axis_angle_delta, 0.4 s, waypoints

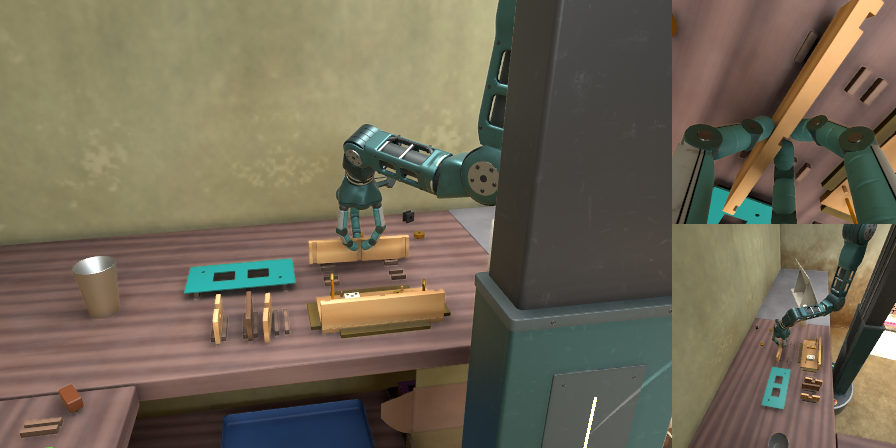R 379 192 57, 1 1 -100, -100 -1 -1, 14, tips 0 -19 152, 12 7 150, -11 6 152. Base. Camera -621 358 534, 91 -11 -39, -13 -99 -3

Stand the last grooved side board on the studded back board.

position: 0.0 0.0 1.6; rotation: 0.06 -0.99 -0.15 0.3; gripper: 0.0; thumb: 0.0 0.7 -0.3; index: -0.5 -0.3 -0.3; middle: 0.8 -0.5 -0.5
base: 0.0 0.0 0.0
